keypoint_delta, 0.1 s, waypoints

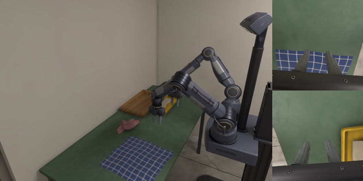R 305 771 1440, 0 100 0, -83 0 56, 36. L 124 770 1174, 0 100 -1, 83 0 -56, 37. Base. Camera 922, -1 40 92, 100 4 0

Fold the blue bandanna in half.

R499500498500499501500499501 L500501498500499501500499501 B502539500
